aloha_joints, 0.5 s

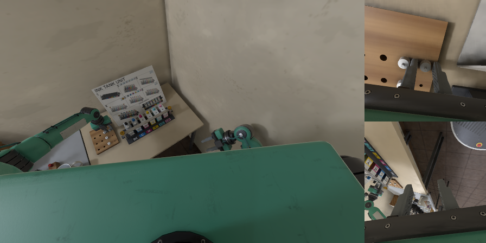R joints -21 24 -4 130 -120 86 -101, 315 -159 184, 4 67 -74, -82 -40 -41, 44. L joints 38 52 -66 70 67 -63 45, 554 480 29, 0 0 -100, 47 -88 0, 26. Torso joints 853. Base. Head -6 61. Camera 119 -6 827, 49 -5 -87, -11 -99 0
[0.664, 0.916, -1.145, 1.228, 1.173, -1.096, 0.782, 0.24, -0.362, 0.414, -0.078, 2.264, -2.103, 1.510, -1.768, 0.40, 0.853, 0.000, 0.000, 0.000, -0.106, 1.058]

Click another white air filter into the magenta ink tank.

[0.666, 0.918, -1.144, 1.233, 1.175, -1.101, 0.784, 0.00, -0.362, 0.414, -0.078, 2.264, -2.103, 1.510, -1.768, 0.40, 0.853, 0.000, 0.000, 0.000, -0.104, 1.058]
